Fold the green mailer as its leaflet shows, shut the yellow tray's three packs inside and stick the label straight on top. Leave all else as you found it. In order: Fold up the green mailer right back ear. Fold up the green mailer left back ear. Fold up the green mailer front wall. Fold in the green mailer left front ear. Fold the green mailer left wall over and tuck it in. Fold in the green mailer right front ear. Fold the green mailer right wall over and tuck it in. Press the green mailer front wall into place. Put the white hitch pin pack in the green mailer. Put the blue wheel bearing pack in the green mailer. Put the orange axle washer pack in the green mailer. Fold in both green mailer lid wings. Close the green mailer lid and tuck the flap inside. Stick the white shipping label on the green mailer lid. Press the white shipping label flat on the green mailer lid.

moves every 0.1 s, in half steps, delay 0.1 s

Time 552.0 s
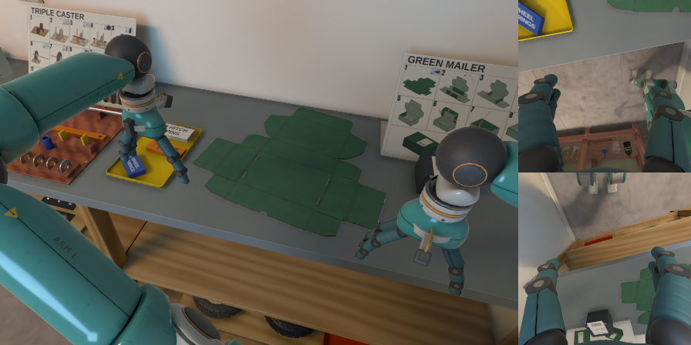C543 R565625326500600500413500548126t500425646i512574647m488574647e629579290 L450625384500600499588499452126t500575645i512426647m488426647e422567315

hold
R500492500e500506506 L500494500
R499476498502500499500e499510511 L499478498502500499500e487492500
R497460497e496500511 L499458498e479484500
R497446497502500499500e491488505 L497444497502500499500e479476503
R499438498502500499500e487480500 L497440497503500500500e480474504
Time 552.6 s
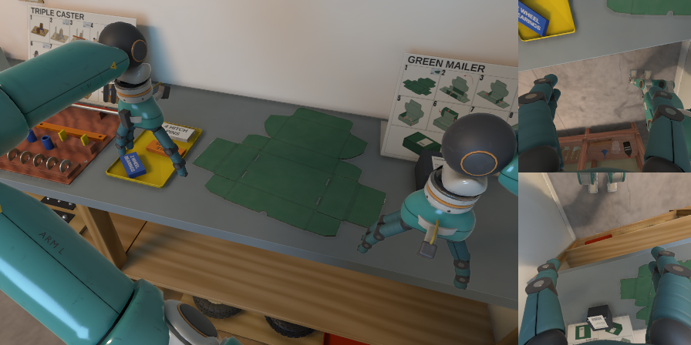C543 R565616325501600502413500548126t500425646i512574647m488574647e628578292 L450616384501600501588499452126t500575645i512426647m488426647e419564315

R499450498e489476494 L500450497e480478507
R499460498e490474488 L502458499500500500500e479484513
R501462502500500500500e488474486 L501462502e477496520
R500468503e487482485 L500470503498500501500e475520532
R501486504498500501500e488494484 L501488504496500501500e472572556
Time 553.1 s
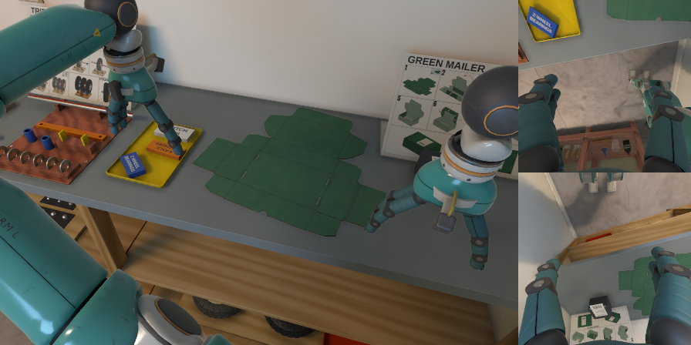C543 R565604325501600502413500549126t500425646i512574647m488574647e624572289 L450604383501600501588500452126t500575645i512426647m488426647e413562320

R502504506497500503500e492512494 L502504506496500501500e483576551
R502510506 L502510506
hold
hold
hold
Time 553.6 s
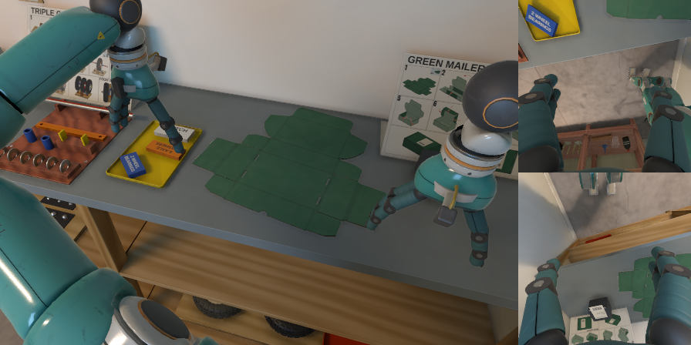C543 R565605326500600501413500549126t500425646i512574647m488574647e624573288 L450605384500600499588499452126t500575645i512426647m488426647e411572326

R499498498500500500500
B500502501
B500506503
B500511505
B501516506
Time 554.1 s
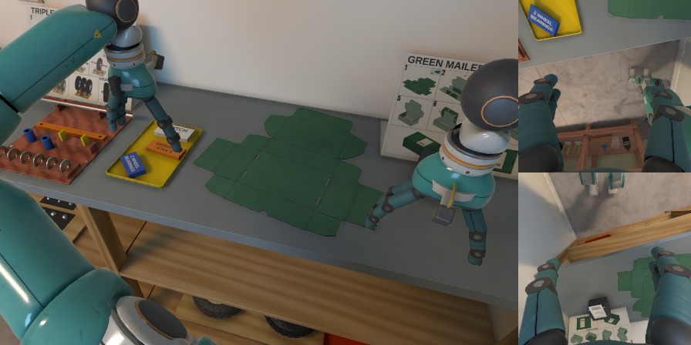C543 R563605327500600501412499548126t500425646i512574647m488574647e621573290 L448604385500600499588500452126t500575645i512426647m488426647e408572326

B501519508
B501522510
B501526511
B501529512
B500531513
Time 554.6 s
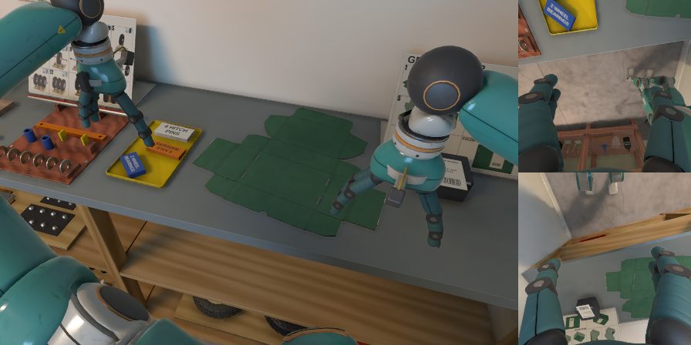C543 R549605335500600501410500545126t500425646i512574647m488574647e608573300 L431604388500600500590499456126t500575645i512426647m488426647e394572329

B500534514
B501536515
B501537516
B501537516
R500500500 B501538516
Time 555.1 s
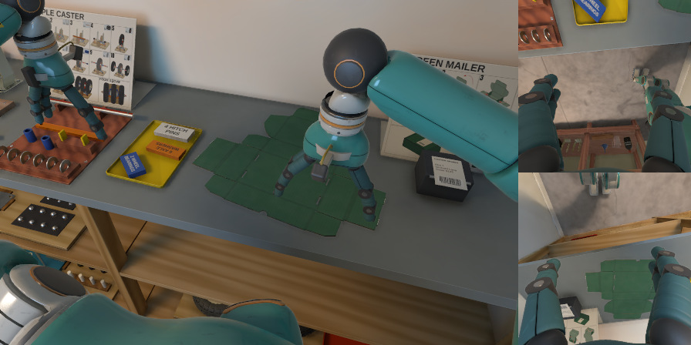C543 R526605346500600500408500539126t500425646i512574647m488574647e588573315 L405605393501600499592499461126t500575645i512426647m488426647e372572331

B501538516
B501537516
B501536516
B501534515
B501532514
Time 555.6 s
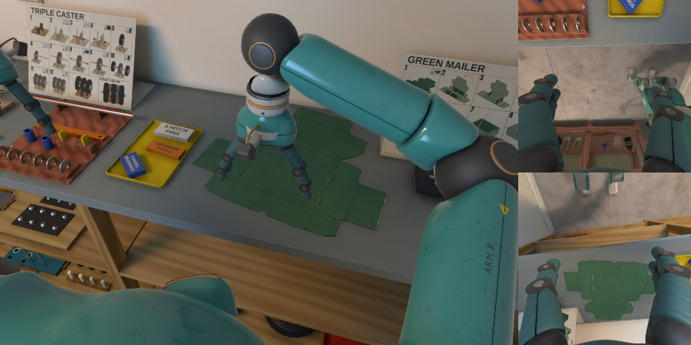C543 R502605356500600500406500534126t500425646i512574647m488574647e566573328 L379605395501600500594499467126t500575645i512426647m488426647e350572331

B501530513
B501527512
B500524510
B500520508
B501517507
